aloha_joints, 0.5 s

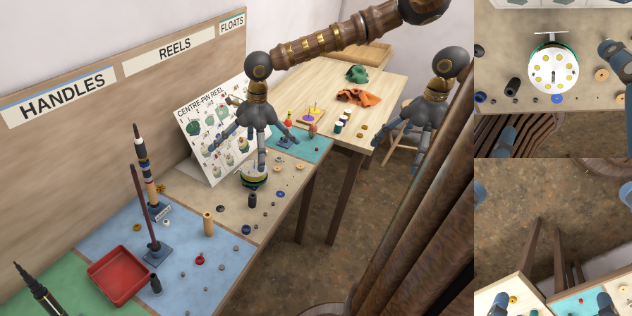R joints 37 27 -88 105 28 -104 -32, 505 7 185, 0 0 -100, 0 100 0, 195, tips 0 -110 179, 109 0 179, 0 109 179, -109 0 179. L joints -21 68 127 115 -53 -69 99, 381 491 160, -2 -1 -100, 89 45 -2, 159, tips 0 85 187, 146 0 157, 0 -93 184, -143 0 160. Torso joints 566. Base. Camera -391 301 764, 74 24 -63, 31 -95 0
[-0.366, 1.193, 2.225, 2.006, -0.929, -1.211, 1.721, 0.81, 0.000, 0.085, 0.187, 0.146, 0.000, 0.157, 0.000, -0.093, 0.184, -0.143, 0.000, 0.160, 0.644, 0.472, -1.536, 1.826, 0.485, -1.813, -0.557, 1.00, 0.000, -0.110, 0.179, 0.109, 0.000, 0.179, 0.000, 0.109, 0.179, -0.109, 0.000, 0.179, 0.566, 0.000, 0.000, 0.000]

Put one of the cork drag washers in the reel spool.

[-0.366, 1.193, 2.225, 2.006, -0.929, -1.211, 1.721, 0.59, 0.000, 0.058, 0.188, 0.146, 0.000, 0.157, 0.000, -0.075, 0.186, -0.145, 0.000, 0.158, 0.644, 0.472, -1.536, 1.826, 0.485, -1.813, -0.557, 1.00, 0.000, -0.110, 0.179, 0.109, 0.000, 0.179, 0.000, 0.109, 0.179, -0.109, 0.000, 0.179, 0.566, 0.000, 0.000, 0.000]
